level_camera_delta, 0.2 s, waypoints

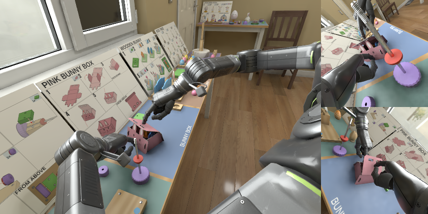R -15 395 521, -17 99 -2, -98 -17 -14, 0, tips 33 78 95, 29 110 121, 5 41 64, -10 37 59, -22 38 54. L -141 464 402, 5 98 16, -30 17 -94, 0, tips 33 -78 95, 29 -109 121, 5 -41 64, -10 -38 59, -22 -38 54. Base. Camera 473, -2 54 84, 100 4 0

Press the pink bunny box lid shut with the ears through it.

R495510495499499501500t500500501i500501500m500499501r501499501l500500500 L501501501500500500501t500500500i500499500m500500500r500500500l500501501 B500500500
